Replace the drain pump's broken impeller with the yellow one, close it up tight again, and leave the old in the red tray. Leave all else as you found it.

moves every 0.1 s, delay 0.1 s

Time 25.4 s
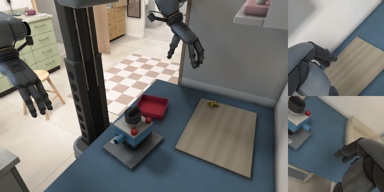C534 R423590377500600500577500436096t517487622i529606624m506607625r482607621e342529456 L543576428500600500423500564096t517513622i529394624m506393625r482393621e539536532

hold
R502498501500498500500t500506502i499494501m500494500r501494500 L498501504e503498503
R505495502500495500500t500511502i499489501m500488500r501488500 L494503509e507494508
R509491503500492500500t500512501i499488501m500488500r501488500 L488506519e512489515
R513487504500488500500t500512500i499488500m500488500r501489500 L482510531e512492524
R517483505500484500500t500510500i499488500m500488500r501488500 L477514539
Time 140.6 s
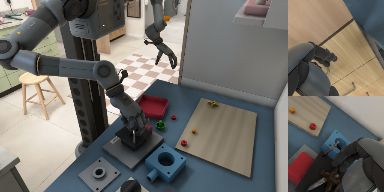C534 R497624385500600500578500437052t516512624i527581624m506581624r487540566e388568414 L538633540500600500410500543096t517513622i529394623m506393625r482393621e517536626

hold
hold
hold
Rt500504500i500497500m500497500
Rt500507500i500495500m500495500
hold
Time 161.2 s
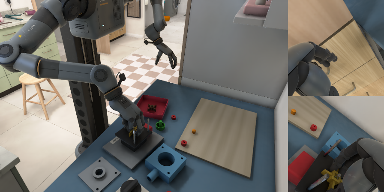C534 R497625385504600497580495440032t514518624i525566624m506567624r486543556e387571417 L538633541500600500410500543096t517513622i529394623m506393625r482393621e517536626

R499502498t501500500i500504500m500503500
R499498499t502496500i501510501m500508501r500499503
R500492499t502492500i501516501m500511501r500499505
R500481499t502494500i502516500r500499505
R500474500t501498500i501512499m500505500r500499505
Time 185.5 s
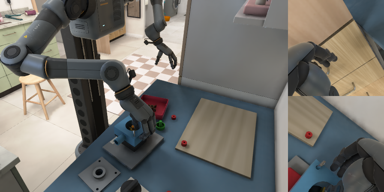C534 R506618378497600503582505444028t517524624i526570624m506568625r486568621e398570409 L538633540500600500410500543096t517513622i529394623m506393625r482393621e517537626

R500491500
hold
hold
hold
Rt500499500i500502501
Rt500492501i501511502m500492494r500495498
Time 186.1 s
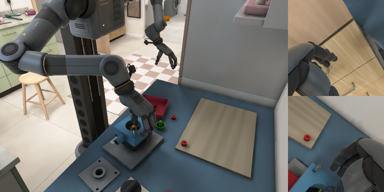C534 R506615378497600503582505444029t517523624i526570625m506569625r485570621e398568408 L538633540499600500410499543096t517513622i529394623m506393625r482393621e517537626

Rt500479501i502523502m500479478r502479485
Rt500470499i503530499m500478463r502473468
Rt500472497i502524497m500486464r501478455
Rm500497477r500493465
Rm500498490r500498482
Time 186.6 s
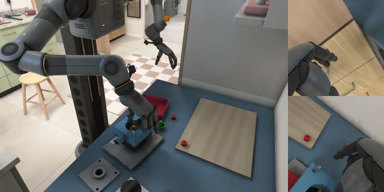C534 R506615378497600503582505444066t517492623i529603624m506545584r487540580e398568408 L538633540500600500410500543096t517513622i529394623m506393625r482393621e517537626

Rm500499494r500499494
Rm500499496r500500496
hold
hold
R500493499t500511502i499491501
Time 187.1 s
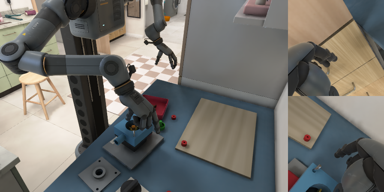C534 R506615378497600503582505444071t517487622i529605624m506544575r487540567e398568408 L538633540500600500410500543096t517513622i529394623m506393625r482393621e517537626

R498487498t500516501i498485501
R490485492t500516497i499486498
R481489485499501499500t500512492i499488491
R471502478499502499500t500512486i499488485
R465516473499503499500t501509495i500495499m500500499
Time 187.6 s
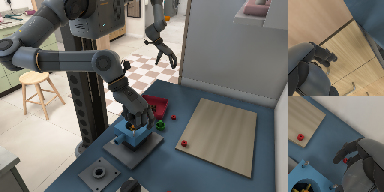C534 R500609373498600502582503443040t517508618i527584619m506544575r487541567e395565409 L538633540499600500410499543096t517513622i529394623m506393625r482393621e517537626

R463525471500503499500t500510498i499491499m500500497r500500498
R464529472500503499500t500501496i500498495m500500499r500499500
R464530472499503500500t500503498i500495496r500500499
R465531472498503500500t501510498i500491497m500500498r500500498
R468530475499502499500t500498500i500503500m500500501r500500501
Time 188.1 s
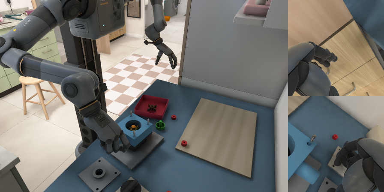C534 R481623358499600502579502438026t517517611i526575612m506544574r487540566e385565416 L538633540499600500410500543096t517513622i529394623m506393625r482393621e517537626

R473530479499502499500t500503498i500497497m500500499r500500499
R482525486t500495497i501504497m500500502r500500502
R492517494t500495498i501504498
R498508498
hold
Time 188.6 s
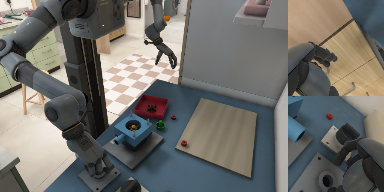C534 R471636350500600501577500437027t518516608i527576609m506544574r487540567e383568419 L538633540500600500410500543096t517513622i529394623m506393625r482393621e517537626

R500500500
hold
R500501500
R500509500500501500500
R500517499500502500500
R500518499
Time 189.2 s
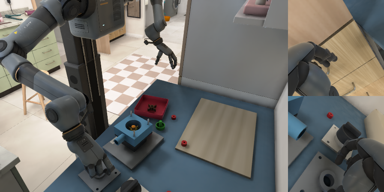C534 R471638350500600500577500436030t517515608i527578609m506544575r487540567e384569419 L538633540500600500410500543096t517513622i529394623m506393625r482393621e517537626

R500515500
R499510500
hold
hold
hold
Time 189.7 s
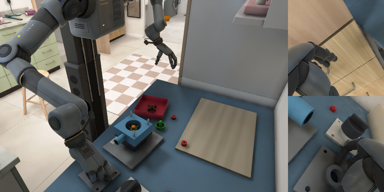C534 R471644349500600500576500435030t518514608i527578609m506544575r487540567e386573420 L538633541500600500410500543096t517513622i529394623m506393625r482393621e517537626

Rt500503499i500497500
Rt500505499i500495500
hold
Rt500504500i500495500
Rt500503500i500495500
Rt500498500i500495500
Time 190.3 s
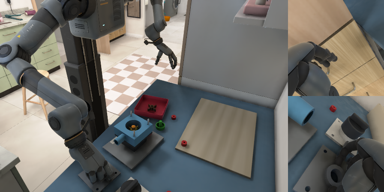C534 R471644349500600500576500435022t518519607i526572609m506544575r487540567e386573420 L538633540500600500410500543096t517513622i529394623m506393625r482393621e517537626

Rt500500499i500499500
Rt501505499i500496499m500500497r500500497
Rt501510498i500494497
Rt500510498i499493497m500500497r500500497
R500499500t500511498i499491497m500500497r500500497
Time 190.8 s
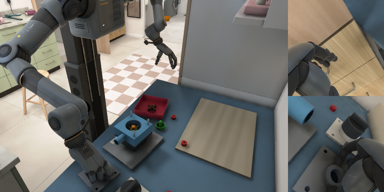C534 R471644349500600500576500435021t518520607i526571608m506544572r487540564e386573420 L538633540500600500410500543096t517513622i529394623m506393625r482393621e517537626

R500492500t501510498i499490497m500500497r500500497
R501481500m500500497r500500497
R502467501m500500497r500500497
R503456504
R508452510m500500497r500501497
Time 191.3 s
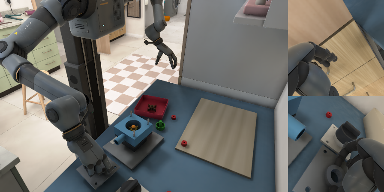C534 R471634350500600500576500435020t517521608i526571609m506544567r487540560e383569419 L538633540500600500410499543096t517513622i529394623m506393625r482393621e517537626

R513453516e492482496
R519458523500499500500
R524465529m500501498r500501499
R528474534
R530481538500499500500
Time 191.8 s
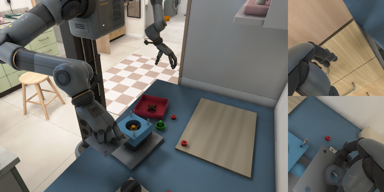C534 R480612361500600500577500436021t517521608i526571609m506545564r487542557e380562418 L538633540500600500410500543096t517513622i529394623m506393625r482393621e517537626

R532485540
R531488538501499500500
R526496532501499500500
R520504525e511502492
R511510514500499500500e506503496
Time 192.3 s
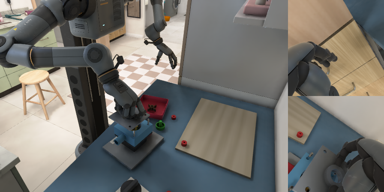C534 R496607381500600500578500437021t517521608i526571609m506545564r487542557e387564414 L538633540500600500410500543096t517513622i529394623m506393625r482393621e517537626

R503512505
R500509500
hold
hold
hold
R500501500500500499500
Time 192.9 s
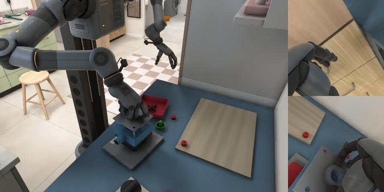C534 R497611383500600500578500437021t517521608i526571609m506545564r487542557e388566413 L538633540500600500410500543096t517513622i529394623m506393625r482393621e517537626

R500503500500500498500
R499505499500500498500
R499505499
R500505500500500499500
R501506501
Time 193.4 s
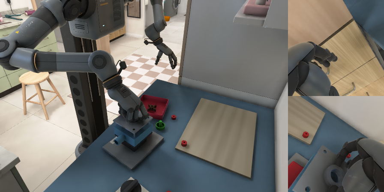C534 R497613383503600500578498437021t517521608i526571609m506545564r487542557e387567414 L538633540500600500410500543096t517513622i529394623m506393625r482393621e517537626

R500506501
R500505500
R500505499
R500506500
R500506500
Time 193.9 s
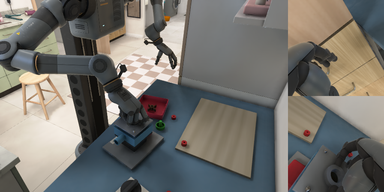C534 R497616383503600500578498437021t517521608i526571609m506545564r487542557e388568415 L538633540500600500410500543096t517513622i529394623m506393625r482393621e517537626

R500505500
R500505500
R500506500
R500506500
hold
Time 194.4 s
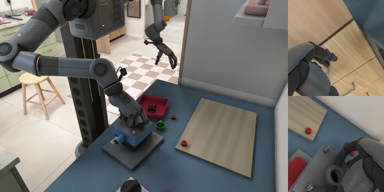C534 R497619383503600500578498437021t517521608i526571609m506545564r487542557e388570416 L538633540500600500410500543096t517513622i529394623m506393625r482393621e517537626

R500500500
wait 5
R499499500t501508498i499491496r500501500
Rt501503500i500496499
Rt500499500i500501500r500499500
Rr500499500
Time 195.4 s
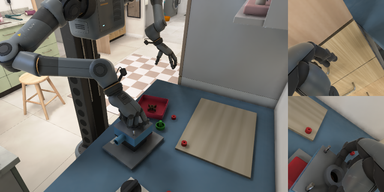C534 R497619383503600500578498437022t517520608i526572609m506545564r487542557e388570416 L538633540500600500410500543096t517513622i529394623m506393625r482393621e517537626

Rt500498500i500502500
R500499500t500497500i500502500
R500495500t500495500i500505500m500500501
R500490500m500499505r500499505
R500482500m500498507r500498506
R500476500m500499508r500498506
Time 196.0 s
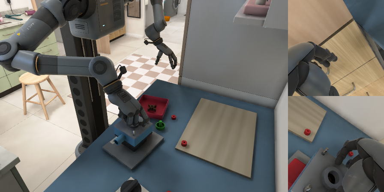C534 R497616383503600500578498437029t517515608i527577609m506544567r487541559e388569415 L538633540500600500410500543096t517513622i529394623m506393625r482393621e517537626

R500478500m500500506r500500505
R500485500r500500504
R500493500m500500502
Rm500500501
hold
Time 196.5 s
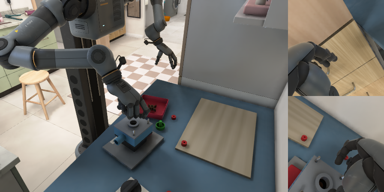C534 R497608383503600500578498437030t517515608i527578609m506544574r487540566e387566414 L538633540500600500410500543096t517513622i529394623m506393625r482393621e517537626

hold
Rt500499501i500501501m500500501
Rt500496507i500507509m500501512r500499505
Rt500487514i501518515m500510532r500503526
Rt500477513i502522512m500538546r498529550
Rt500478506m500560535r496557548
Ri501507500m500544517r495557526
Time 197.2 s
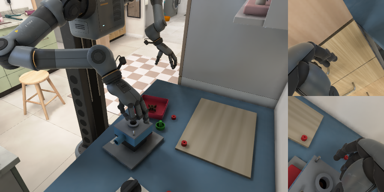C534 R497608383503600500578498437070t517496623i528600625m506565618r487553608e387566414 L538633540500600500410500543096t517513622i529394623m506393625r482393621e517537626

Rt500494499i500504499m500527501r497535506
Rm500511499r498517498
Rr499509498
Ri500499500m500499500r500504498
R500496500t500505502i499494501m500492500r500496499
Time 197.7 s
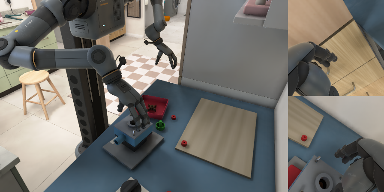C534 R497608383503600500578498437096t517487622i529606624m506606625r482605621e387566414 L538633540500600500410500543096t517513622i529394623m506393625r482393621e517537626

R501490501t500511502i499489501m500488500r501489500
R505486504t500516502i499486501m500488500r501488500
R510483509t500511501i499488500m500488500r501488500
R517492515500501501500i499489500m500488500r501488500
R524507522i499490500m500488500r501488500
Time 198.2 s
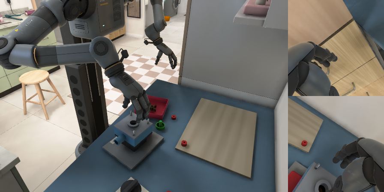C534 R500602385503600500578498437069t517503626i527588625m506589625r484590621e389565412 L538633540500600500410500543096t517513622i529394623m506393625r482393621e517537626

R529520526500500501500t500503498i499489500m500488500r501488500
R530527528t500506499i499489500m500488500r501488500
R530530528500500501500t500509500i499488500m500488500r501488500
R530530528t500511500i499494500m500495500r500495500
R527532526t500511500i499494500m500495500r500495500
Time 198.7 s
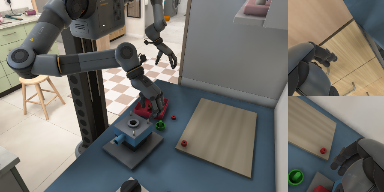C534 R515614399500600500577499437044t517510624i526571625m506570625r485571621e404572408 L538633540500600500410500543096t517513622i529394623m506393625r482393621e517537626

R523531522501500500500t500511500
R516526515t500511500r500497500
R508519508500500500500t500504499i500496499m500498499
R502511503t500502500i500500499m500500499
Rt500503500i500499500m500499500
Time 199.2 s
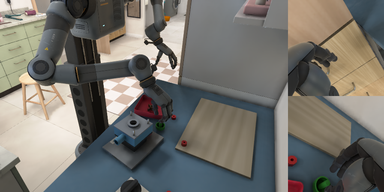C534 R525628408500600500577500437025t517524624i525565625m506566624r486567621e415583412 L538633540499600500410500543096t517513622i529394623m506393625r482393621e517537626

Rt501509498i500497499m500498500
Rt500503500i500501501m500501501
Ri500502500
R499495500
R499487499
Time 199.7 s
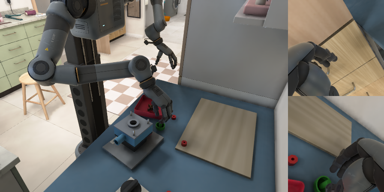C534 R525628408500600500577500437022t517528624i525566625m506567625r486567621e415583413 L538633540499600500410500543096t517513622i529394623m506393625r482393621e517537626

R494478492e495488491
R487472483
R483476480
R485485482
R491493489
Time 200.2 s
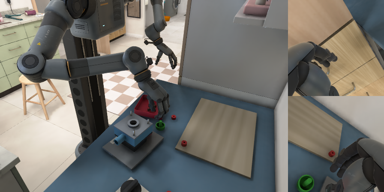C534 R518616401500600500577500437023t517527624i525567624m506567625r486567621e409576409 L538633540500600500410500543096t517513622i529394623m506393625r482393621e517537626

R497497495
hold
R500500500
hold
R500499501
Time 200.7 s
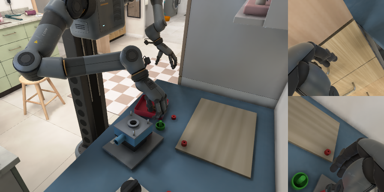C534 R517616399500600500577500437023t517527624i525567624m506567625r486567621e408575408 L538633540499600500410499543096t517513622i529394623m506393625r482393621e517537626

R502498502
R506503506
R509513510
R511523513
R513527515
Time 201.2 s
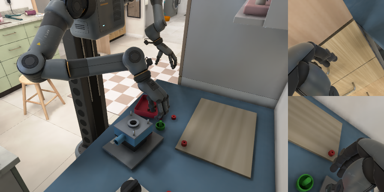C534 R520619402500600500577500437023t517527624i525567624m506567625r486567621e410577409 L538633540500600500410500543096t517513622i529394623m506393625r482393621e517537626

R511525513
R508517509499500500500
R504509505
R501503503500500500500
hold
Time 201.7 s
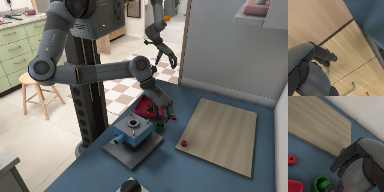C534 R525628408500600499577500437023t517527624i525567624m506567625r486567621e415583412 L538633540500600500410500543096t517513622i529394623m506393625r482393621e517537626

hold
R500498499
R500492499
R498483497
R491475489e491485490
R484472480
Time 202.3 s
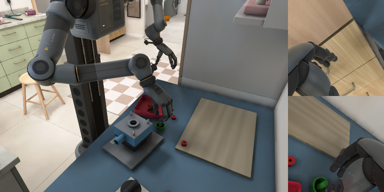C534 R524625407500600500577500436023t517527624i525567624m506567625r486567621e415582412 L538633540499600500410499543096t517513622i529394623m506393625r482393621e517537626

R483479480
R487488484501500500500
R493495491
hold
hold
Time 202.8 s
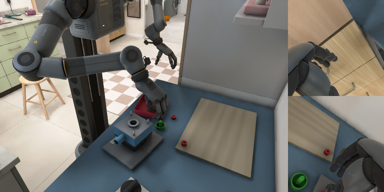C534 R517615399500600500577500437023t517527624i525567624m506567625r486567621e408574408 L538633540500600500410500543096t517513622i529394623m506393625r482393621e517537626

hold
hold
R500500500
R501499501
R502498503
R505502506
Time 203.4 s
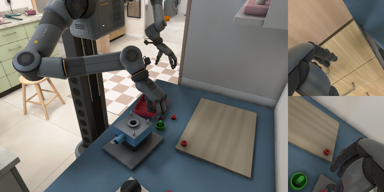C534 R518615399500600500577500437023t517527624i525567624m506567625r486567621e408575408 L538633540500600500410500543096t517513622i529394623m506393625r482393621e517537626

R508512510
R511521514
R512527517
R511526515499500500500
R508518511
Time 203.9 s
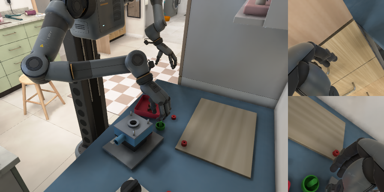C534 R522623405500600500577501436023t517527624i525567624m506567625r486567621e413580411 L538633540500600500410500543096t517513622i529394623m506393625r482393621e517537626

R504510506
hold
R500500500
hold
hold
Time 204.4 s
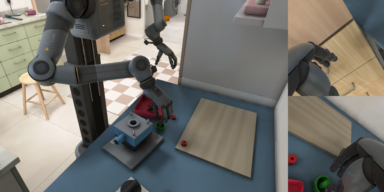C534 R525628408500600500577500437023t517527624i525567624m506567625r486567621e415583413 L538633540500600500410500543096t517513622i529394623m506393625r482393621e517537626

R500491499
R498482497
R491475489e491485490
R484473481
R483479480501500500500
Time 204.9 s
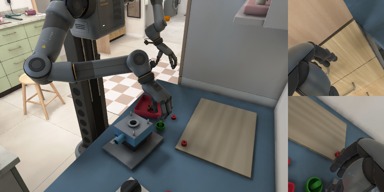C534 R522620404500600499577500436023t517527624i525567624m506567625r486567621e413580410 L538633540499600500410499543096t517513622i529394623m506393625r482393621e517537626

R487489485
R493495492
R498498497
hold
hold
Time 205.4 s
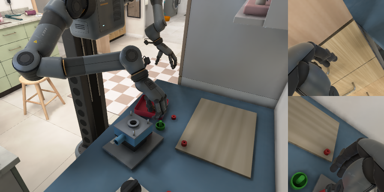C534 R517615399500600500577500437023t517527624i525567624m506567625r486567621e407574408 L538633540499600500410500543096t517513622i529394623m506393625r482393621e517537626

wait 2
R501499502
R503499504
R507507508
R510517512
R512525515
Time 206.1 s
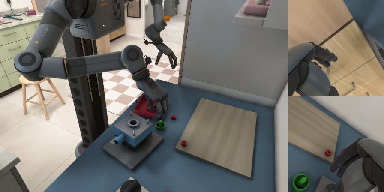C534 R519616401500600500577500436023t517527624i525567624m506567625r486567621e409576408 L538633540500600500410500543096t517513622i529394623m506393625r482393621e517537626

R512527516
R510522513
R506514508
R502506503
R501502501
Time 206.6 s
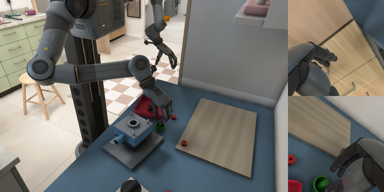C534 R524628407500600500577500436023t517527624i525567624m506567625r486567621e415583412 L538633540499600500410499543096t517513622i529394623m506393625r482393621e517537626

R500500500
R500500500499500500500
hold
hold
R500507499
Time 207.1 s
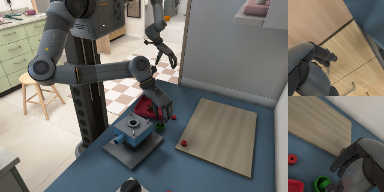C534 R525628408500600499577500436023t517527624i525567624m506567625r486567621e415583412 L538633540500600500410500543096t517513622i529394623m506393625r482393621e517537626

R499515499501500500500
R499518499
R500515500
R500509501
hold
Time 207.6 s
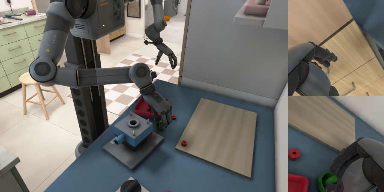C534 R525635408500600501577500436023t517527624i525567624m506567625r486567621e415585414 L538633540500600500410500543096t517513622i529394623m506393625r482393621e517537626

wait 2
Rt500506500i500496500m500494500r500495500
hold
Ri500496500m500494499r500495500
Rt500505499i500496500m500494499r500495500
Rt500505500i500496500m500495500r500495500
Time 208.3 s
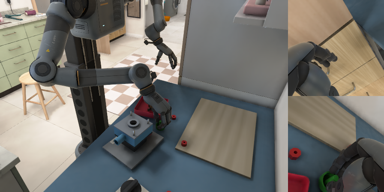C534 R525635408500600500577500436013t517533624i525563624m506561625r486562621e415585414 L538633540500600500410500543096t517513622i529394623m506393625r482393621e517537626

Ri500496500m500496500r500495500
Rt500504500i500495500m500495500r500495500
Rt500501500i500499500m500499500r500495500
Rt500505498i500498499m500499499
Rt501511496i500496498m500498498
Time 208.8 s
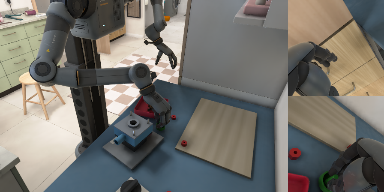C534 R525635408500600500577500436005t517536624i525559625m506556625r487555621e415585414 L538633540500600500410500543096t517513622i529394623m506393625r482393621e517537626

Rt501514495i499493497m500497498
Rt501512496m500496498
R500498500
R500494500
R500485499
